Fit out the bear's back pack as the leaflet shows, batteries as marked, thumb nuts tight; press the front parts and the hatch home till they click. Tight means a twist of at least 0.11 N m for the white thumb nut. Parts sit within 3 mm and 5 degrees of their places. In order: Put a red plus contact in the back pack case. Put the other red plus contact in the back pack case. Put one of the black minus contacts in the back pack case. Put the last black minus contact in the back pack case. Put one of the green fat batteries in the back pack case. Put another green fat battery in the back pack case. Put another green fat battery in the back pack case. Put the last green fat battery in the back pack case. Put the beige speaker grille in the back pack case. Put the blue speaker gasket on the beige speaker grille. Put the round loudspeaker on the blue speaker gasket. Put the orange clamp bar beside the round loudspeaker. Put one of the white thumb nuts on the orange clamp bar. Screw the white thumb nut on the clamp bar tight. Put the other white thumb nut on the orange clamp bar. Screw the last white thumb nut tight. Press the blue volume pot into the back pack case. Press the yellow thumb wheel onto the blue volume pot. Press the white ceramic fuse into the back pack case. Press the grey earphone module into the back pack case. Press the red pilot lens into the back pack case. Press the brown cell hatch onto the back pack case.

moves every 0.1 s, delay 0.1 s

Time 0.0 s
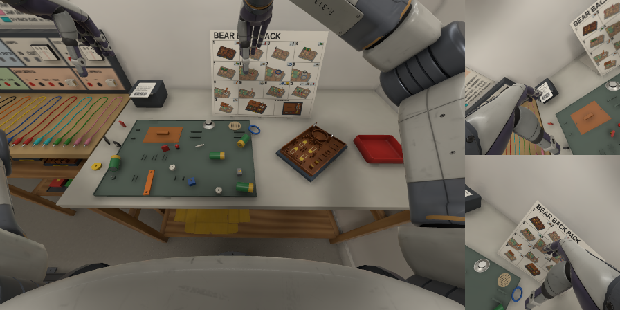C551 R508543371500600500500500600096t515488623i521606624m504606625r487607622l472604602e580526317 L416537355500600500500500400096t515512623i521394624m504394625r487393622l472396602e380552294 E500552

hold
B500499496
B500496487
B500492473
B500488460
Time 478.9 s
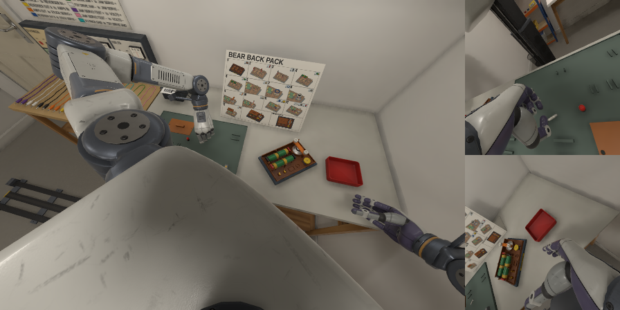C560 R595619278426541553566560546096t515488623i521606624m504606625r487607622l472604602e614569159 L466643358499600505486495599005t518468606i518438607m506457574r490460566l479461560e411549345 E547560

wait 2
L500503500
L500507501
L500512501
L500515501501499500500
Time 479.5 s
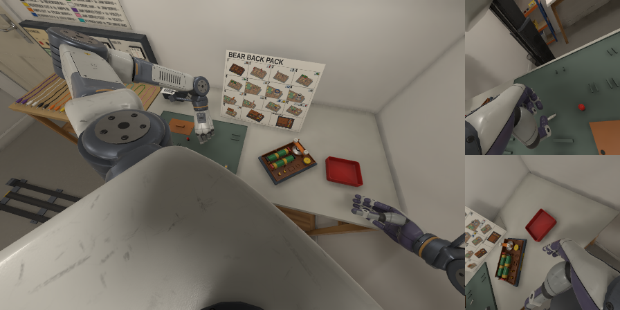C560 R595619278426541553566560546096t515488623i521606624m504606625r487607622l472604602e614569159 L466645358499600505486495599005t518468606i518438607m506457574r490460566l479461560e411549346 E547560

L500517501
L500517500
L500514500
L499511500
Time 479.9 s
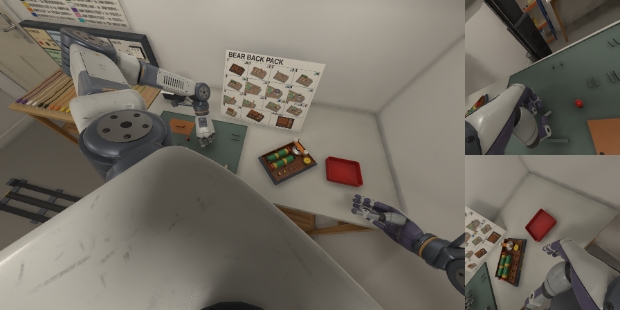C560 R595619278426541553566560546096t515488623i521606624m504606625r487607622l472604602e614569159 L466652359499600506485494599005t518468606i518438607m506457574r490460566l479461560e414551348 E547560

L500507500
L500504500
hold
Li500499501
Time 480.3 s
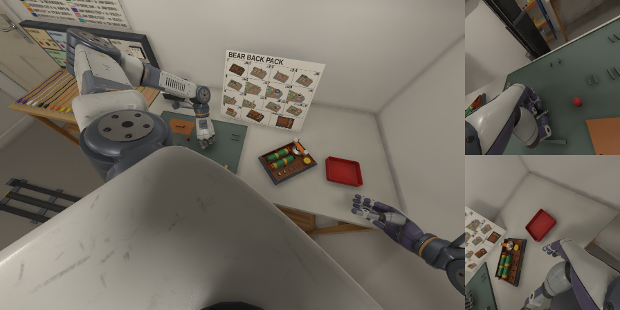C560 R595619278426541553566560546096t515488623i521606624m504606625r487607622l472604602e614569159 L466654359499600506485494599005t518468606i518439607m506457574r490460566l479461560e416551349 E547560

L500502501
Li500499502
hold
Li499498502
L499501501
hold
Li499498502
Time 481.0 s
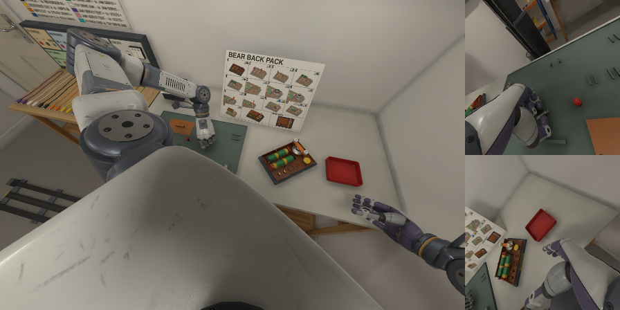C560 R595619278426541553566560546096t515488623i521606624m504606625r487607622l472604602e614569159 L466654359499600505485494599005t518468606i518438607m506457574r490460566l479461560e416551349 E547560

L500501500
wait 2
Lt500495500i500504501
Li501505500
Li501505500
Li501506500
